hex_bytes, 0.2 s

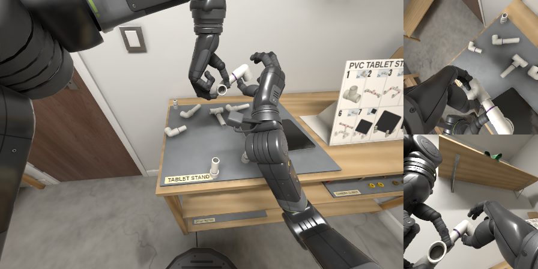R 130 142 392, -27 5 96, 51 -84 19, 50, tips 15 15 124, 23 79 125, 6 79 125, -10 40 66, -21 39 59. L 46 183 359, 60 80 -1, 80 -59 7, 31, tips 16 -19 125, 24 -69 125, 6 -62 123, -10 -43 56, -22 -41 51. Base. Head 0 35. Camera 409, 0 71 71, 100 0 0

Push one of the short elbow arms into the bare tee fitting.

7E37F980A7BA84C9A17CF800800800800800800800800800800800800800800800800800800800800800D3980581B7FE8008008008007F1800800800800800800800800800800800800
